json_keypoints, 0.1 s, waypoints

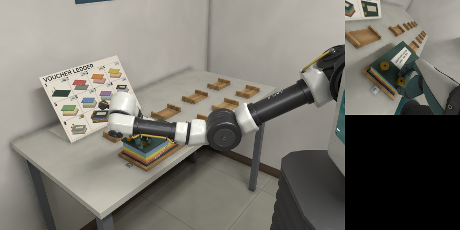R 568 -357 92, 0 1 -100, -46 -89 -1, 26, tips 10 26 125, 25 66 125, 6 68 125, -10 42 57, -22 42 51. Base. Camera 403 518 651, 6 -89 -45, -100 -5 -2
{"arm": {"points": [567.7, -357.9, 211.6, 578.0, -336.5, 91.8, 557.1, -377.0, 91.5], "thumb": [9.7, 26.3, 124.6], "index": [25.4, 65.6, 125.4], "middle": [5.8, 68.0, 125.1], "ring": [-10.0, 41.7, 57.1], "little": [-21.7, 41.6, 51.3]}, "base": [0.0, 0.0, 0.000]}

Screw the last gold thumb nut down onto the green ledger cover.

{"arm": {"points": [567.5, -358.6, 211.3, 571.2, -330.9, 91.6, 564.4, -383.8, 91.0], "thumb": [13.7, 22.3, 124.6], "index": [24.6, 70.3, 125.5], "middle": [5.8, 70.0, 125.1], "ring": [-10.0, 40.7, 63.1], "little": [-20.7, 39.6, 56.3]}, "base": [0.5, -0.3, 0.000]}
